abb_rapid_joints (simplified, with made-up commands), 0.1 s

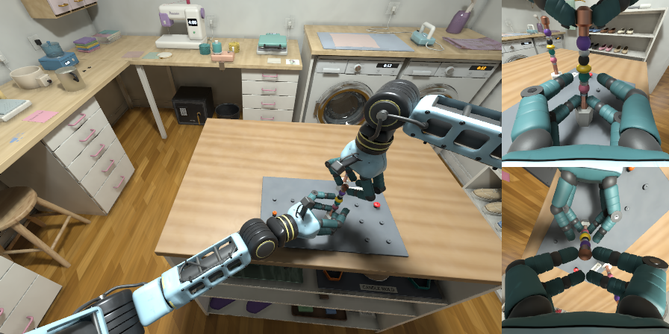R joints 98 48 -96 102 -85 89 -162, 479 -196 151, 0 0 -100, 81 59 0, 15, tips 19 -15 109, 19 16 109, -19 8 109, -19 -8 109. L joints 19 9 -55 94 38 -14 73, 466 -180 82, 50 -86 -11, -87 -50 0, 32, tips 19 24 131, 19 -24 131, -19 -13 129, -19 9 128. Torso joints 720. Base. Camera 134 6 561, 69 6 -72, 9 -100 0
T_ROB_R: MoveAbsJ [98.0,48.4,-95.6,102.1,-85.1,89.1,-162.5], v10, fine, tool0;
T_ROB_R: g_MoveTo 14.8;
T_ROB_R: Set_thumb [18.6,-15.3,109.2];
T_ROB_R: Set_index [18.6,15.7,109.4];
T_ROB_R: Set_middle [-18.6,8.5,109.1];
T_ROB_R: Set_ring [-18.6,-8.3,109.0];
T_ROB_L: MoveAbsJ [19.1,9.3,-55.4,94.1,38.2,-13.9,72.7], v10, fine, tool0;
T_ROB_L: g_MoveTo 31.8;
T_ROB_L: Set_thumb [18.6,23.7,131.5];
T_ROB_L: Set_index [18.6,-24.3,131.4];
T_ROB_L: Set_middle [-18.6,-12.9,129.4];
T_ROB_L: Set_ring [-18.6,9.2,127.7];
Set_torso [720.1];
Set_base [0.0,0.0,0.0];

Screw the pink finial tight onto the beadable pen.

T_ROB_R: MoveAbsJ [98.0,48.8,-95.6,102.5,-85.1,89.1,-158.5], v20, fine, tool0;
T_ROB_R: g_MoveTo 12.1;
T_ROB_R: Set_thumb [18.6,-12.6,107.5];
T_ROB_R: Set_index [18.6,11.7,106.8];
T_ROB_R: Set_middle [-18.6,3.0,106.6];
T_ROB_R: Set_ring [-18.6,-2.8,106.5];
T_ROB_L: g_MoveTo 31.7;
T_ROB_L: Set_thumb [18.6,23.7,131.0];
T_ROB_L: Set_index [18.6,-23.9,131.3];
T_ROB_L: Set_middle [-18.6,2.2,122.5];
T_ROB_L: Set_ring [-18.6,-4.0,121.0];
